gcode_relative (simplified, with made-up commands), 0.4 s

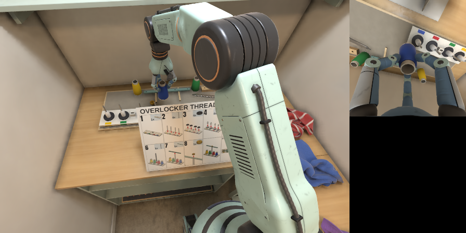R 576 191 211, 0 1 -100, 21 98 1, 35, tips 0 -26 146, 23 13 146, -22 12 147. Base. Camera 41 201 707, 58 -7 -81, -12 -99 0

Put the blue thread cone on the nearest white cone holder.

G91 G1 X-15.1 Y37.5 Z-2.8 A-0.2 B-0.1 C2.5 S20.2
